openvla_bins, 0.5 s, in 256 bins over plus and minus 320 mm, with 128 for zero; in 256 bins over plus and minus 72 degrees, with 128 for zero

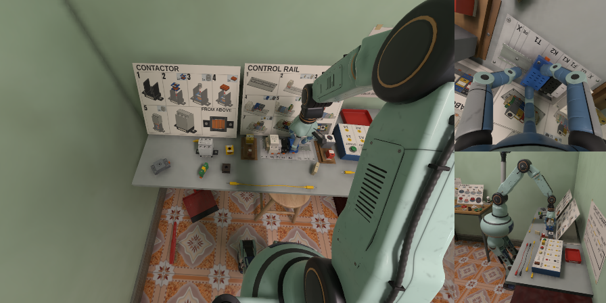R 299 -42 742, 10 51 86, -99 2 11, 38, tips 0 -25 145, 25 13 146, -25 12 146. Base. Camera 673, 0 -51 -86

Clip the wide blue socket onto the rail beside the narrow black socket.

125 128 131 128 128 126 42 128 128 128 128 128 128 128 128 128 128 128 128
